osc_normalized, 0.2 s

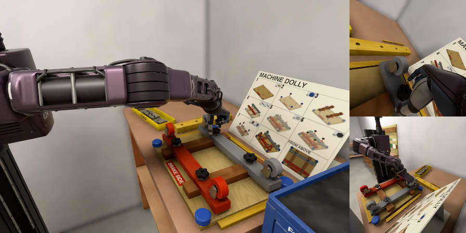R 649 -59 74, 0 0 -100, 85 53 0, 39, tips 13 4 104, 12 75 105, 5 37 62, -8 34 55, -18 33 50. Base. Camera 288 -640 435, 30 86 -41, 93 -36 -7

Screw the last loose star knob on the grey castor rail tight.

[0.000, 0.000, 0.000, 0.000, 0.000, 0.000, 0.21, 0.004, 0.029, 0.001, 0.001, -0.036, 0.000, 0.000, 0.000, 0.000, 0.000, 0.000, 0.000, 0.000, 0.000, 0.000, 0.000, 0.000, 0.000]
